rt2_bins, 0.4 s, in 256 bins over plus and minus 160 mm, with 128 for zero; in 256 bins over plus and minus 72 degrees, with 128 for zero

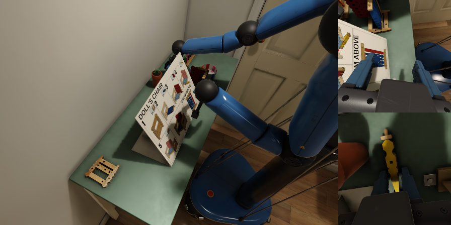R 620 -22 17, 12 12 -99, 21 -97 -9, 28. L 338 89 171, 16 -62 -76, -98 0 -21, 74. Base. Camera 151 667 784, 34 -52 -79, -79 -61 6

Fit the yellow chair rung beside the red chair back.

0 128 128 128 128 128 128 250 128 128 128 128 128 128 54 128 128 128
